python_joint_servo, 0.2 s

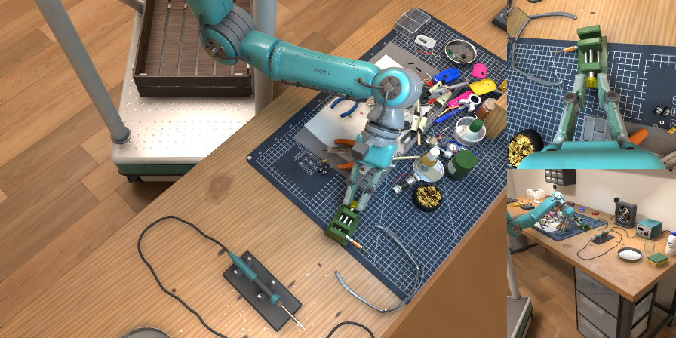R joints -57 23 85 -44 -94 -96, 785 442 33, 66 -25 -70, -52 -83 -19, 16. Camera 1132 247 858, -45 -1 -89, -1 100 -1
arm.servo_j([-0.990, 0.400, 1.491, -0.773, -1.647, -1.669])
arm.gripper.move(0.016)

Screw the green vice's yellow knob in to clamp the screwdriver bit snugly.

arm.servo_j([-0.990, 0.285, 1.616, -0.779, -1.458, -1.473])
arm.gripper.move(0.010)
